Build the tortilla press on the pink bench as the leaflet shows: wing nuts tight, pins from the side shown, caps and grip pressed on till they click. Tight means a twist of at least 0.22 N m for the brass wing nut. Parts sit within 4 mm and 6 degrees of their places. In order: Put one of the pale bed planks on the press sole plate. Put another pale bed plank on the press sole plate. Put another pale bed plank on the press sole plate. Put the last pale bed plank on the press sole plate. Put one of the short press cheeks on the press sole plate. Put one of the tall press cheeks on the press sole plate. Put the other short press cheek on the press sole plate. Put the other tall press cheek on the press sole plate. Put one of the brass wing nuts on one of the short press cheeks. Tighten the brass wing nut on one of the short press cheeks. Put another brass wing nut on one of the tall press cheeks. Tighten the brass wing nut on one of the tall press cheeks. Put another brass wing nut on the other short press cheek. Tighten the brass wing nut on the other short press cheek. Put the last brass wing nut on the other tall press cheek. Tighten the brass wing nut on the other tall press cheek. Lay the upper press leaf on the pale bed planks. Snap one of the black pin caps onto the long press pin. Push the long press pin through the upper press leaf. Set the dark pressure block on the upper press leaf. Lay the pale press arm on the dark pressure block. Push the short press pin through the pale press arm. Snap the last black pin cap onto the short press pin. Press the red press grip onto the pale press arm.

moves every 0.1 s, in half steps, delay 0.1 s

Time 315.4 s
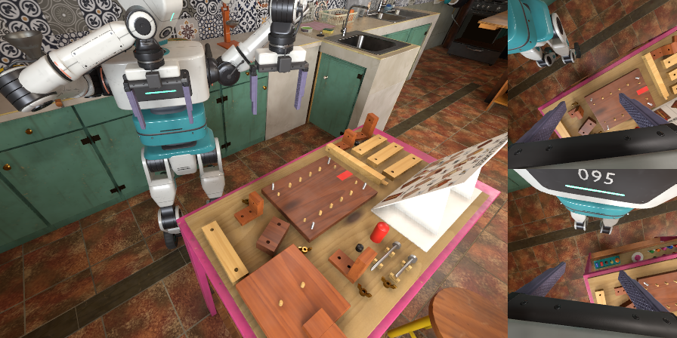C542 R438599411500600500597500523128e373560386 L521592422500600500597500523128e537536494

hold
R500502500 L500502500
Re498496496 Le504494500
Re498490495 Le507486501
R500500500e498488495 L500500500e507482501
R500500500e498488495 L500500500e507484501
Re498490496 Le504488500
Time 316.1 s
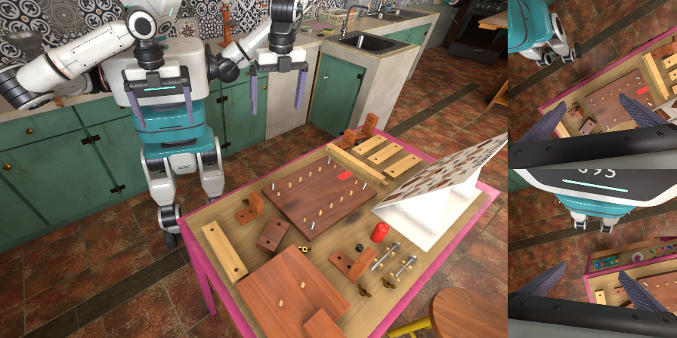C542 R438599411500600500597500523128e373558385 L521592422500600500597500523128e538534494

hold
hold
hold
hold
hold
L503500503
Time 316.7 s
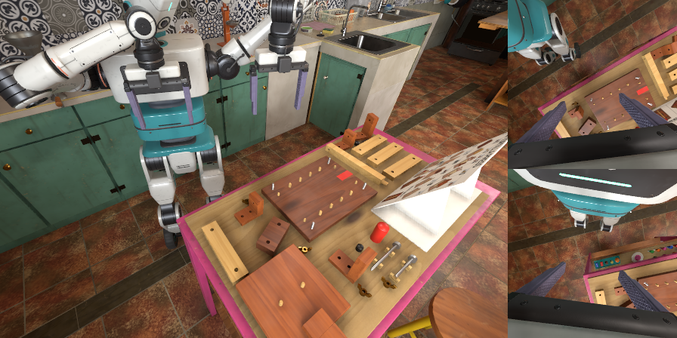C542 R438599411500600500597500523128e373557385 L521592422500600500597500523128e539532494

L509500505500496500500
L515500509498494501500
L521502513498492501500e505508522
L527504516498492501500e502508525
L530506517496490502500e505516531
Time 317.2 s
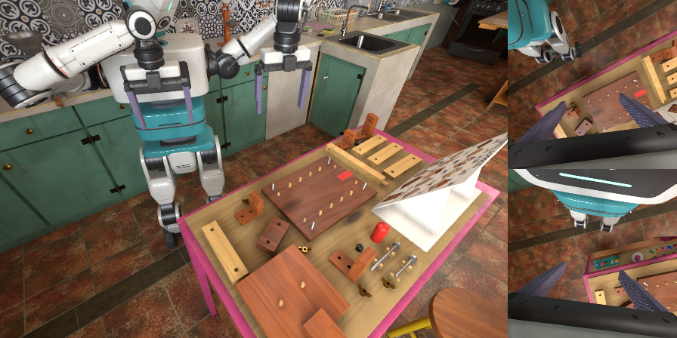C542 R438599411500600500597500523128e373557385 L525593424499600499596501528128e540534497

L531508521496488502500e508524532
L533510525498488501500e508526533
L532516527499488503500e509530535
L532520527497488503500e511536535
L529524526498488505500e513542534
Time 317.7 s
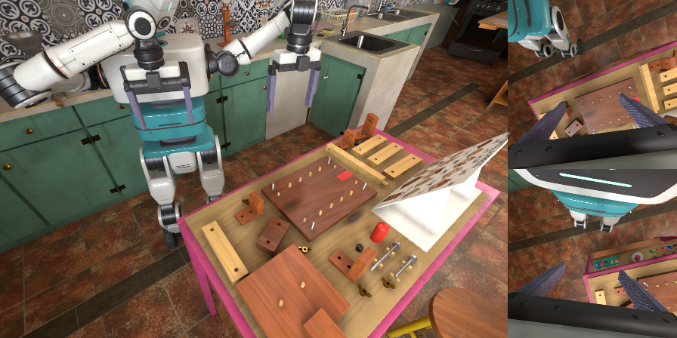C542 R438599411500600500597500523128e373557385 L533596431497600495592505538128e542541506

L527530525499488507500e513546529
L521534521499490507500e513550525
L514536518499494507500e513550518
L508540512501496506500e516554511
L502542505501498506500e516554502
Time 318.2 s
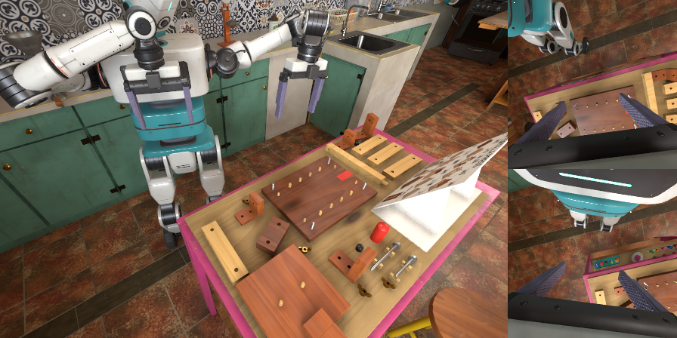C542 R438599411500600500597500523128e373557385 L539605436490599492588512546128e546554514

L498540501501502506500e515552495
L494538496502504504500e517552488
L489536490502506504500e517550484
L485534485502508504500e516546477
L484530483503508501500e516540471
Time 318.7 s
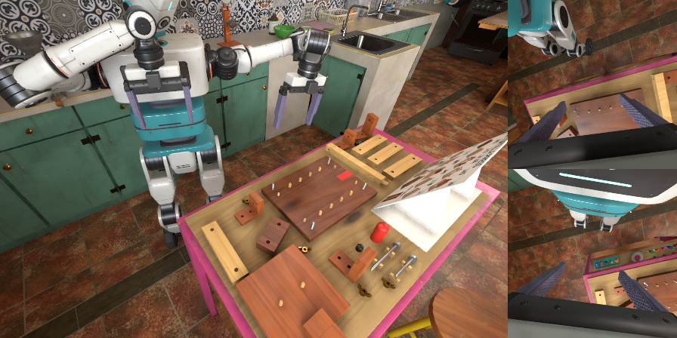C542 R438599411500600500597500523128e373557385 L537616435485599493589517543128e550569513

L483526481503510497500e515532469
L484522479502512495500e514524467
L484518479502512495500e511516465
L487512480502512495500e509512465
L489510481501510493500
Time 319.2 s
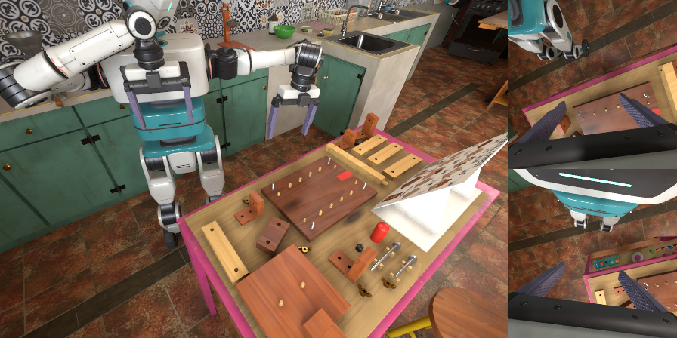C542 R438599411500600500597500523128e373557385 L533622430487599497593513534128e553577504

L490506483502510490500
L493504485502508490500e505502472
L496502486500508491500e502500475
Re501500502 L497500488501508493500e503492481
L498500490501506493500e500492485
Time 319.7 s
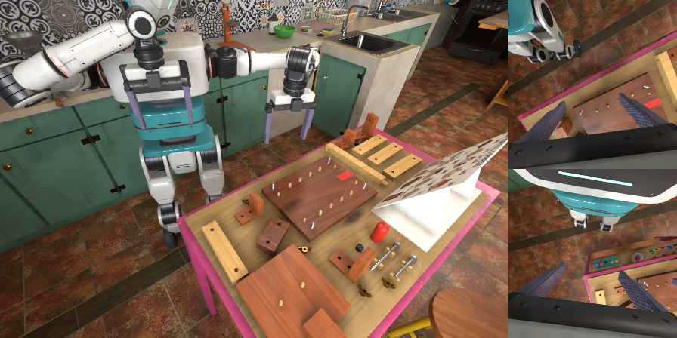C542 R438599411500600500597500523128e373556385 L531623425495600500596505526128e555578495

L500496491499504494500e499492487
L500498496500504496500e499496492
L499500498501502497500e499498494
Le498496495
hold
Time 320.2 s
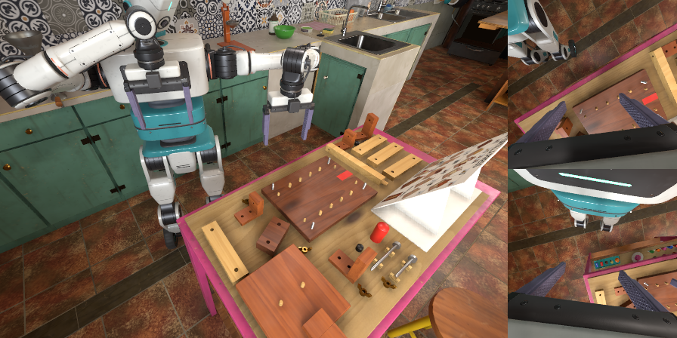C542 R438599411500600500597500523128e373557385 L531623424500600500597500523128e555577492

hold
hold
B500500503
B500500510
B500500520
B500500529
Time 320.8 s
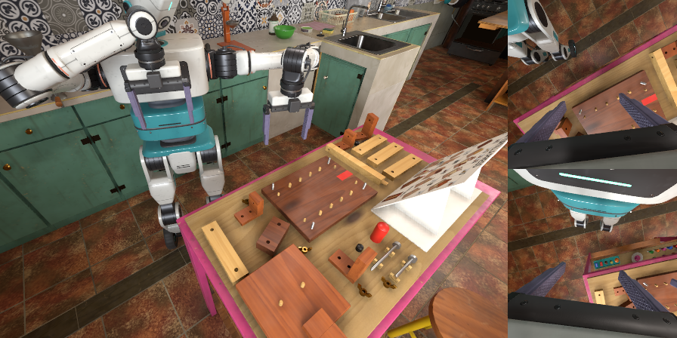C542 R439599411500600500597500524128e374557384 L531623425500600500597500524128e555576493

B500500539
L501500502 B500500547
B500500555
R501500502 B500500562
B500500568
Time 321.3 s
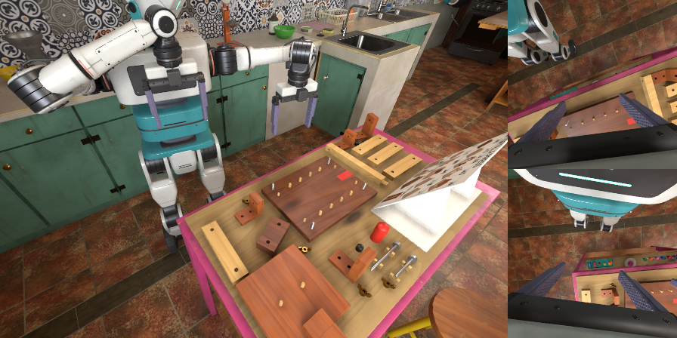C542 R450599416500600500592500539128e390557379 L539623444500600500592500539128e552577516

L501500502 B500500572
B500500575
B500500578
B500500579
B500500579
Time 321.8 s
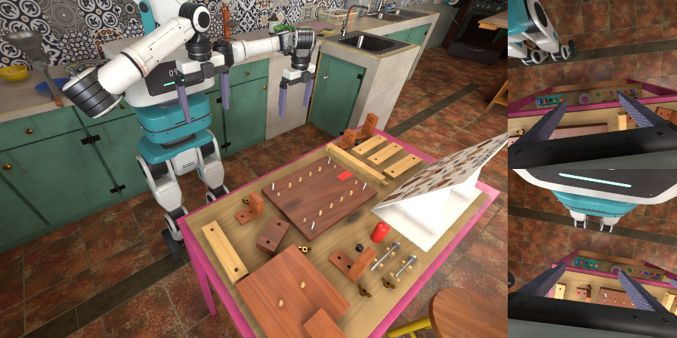C542 R468599428500600500577500563128e421557376 L546623480500600500577500563128e538577552

B500500577
B500500574
B500500571
B500500566
B500500559
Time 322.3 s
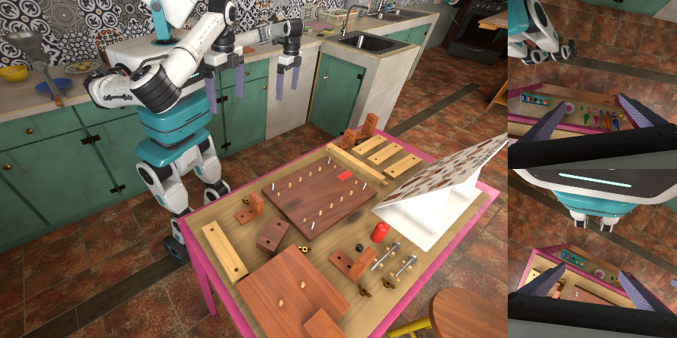C542 R482599445500600500556500583128e452557382 L541623518500600500556500583128e513577584

B500500552
B500500544
L501500497 B500500536
B500500527
B500500517
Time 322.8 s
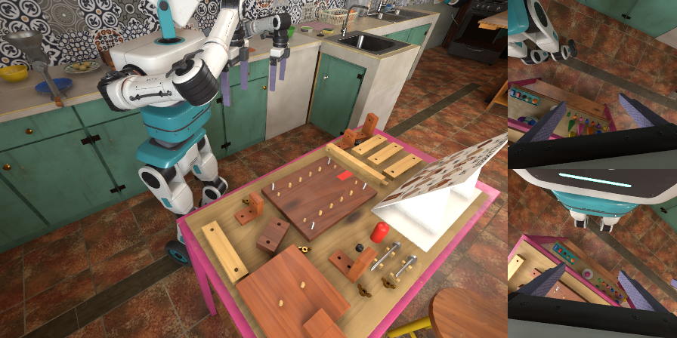C542 R488599459500600500539500592128e471557390 L532623541500600500539500592128e492577601

L501500497
hold
R501500497
hold
hold
